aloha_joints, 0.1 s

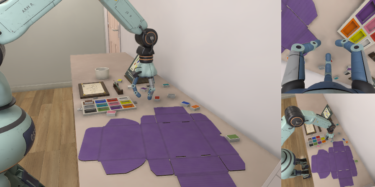R joints -9 38 89 -2 45 -90, 534 88 68, 0 0 -100, -17 98 0, 45, tips 0 -31 147, 26 15 146, -26 16 147. Torso joints 278. Base. Camera 242 -783 418, 27 90 -35, 96 -29 0
[-0.158, 0.664, 1.562, -0.030, 0.778, -1.566, 0.32, 0.000, -0.031, 0.147, 0.026, 0.015, 0.146, -0.026, 0.016, 0.147, 0.278, 0.000, 0.000, 0.000]

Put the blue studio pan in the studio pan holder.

[-0.159, 0.710, 1.472, -0.077, 0.812, -1.569, 0.32, 0.000, -0.031, 0.147, 0.027, 0.015, 0.146, -0.026, 0.016, 0.147, 0.278, 0.000, 0.000, 0.000]
